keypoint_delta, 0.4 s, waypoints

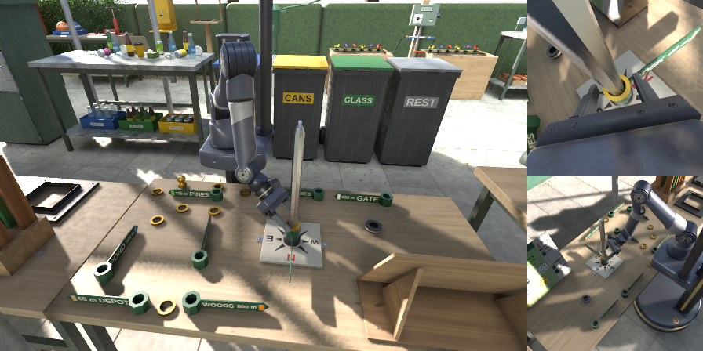R 92 635 713, 66 65 -39, -51 0 -86, 64. Base. Camera 729, 0 54 84, 100 0 0

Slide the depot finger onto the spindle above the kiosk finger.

R461459522499502496495503499
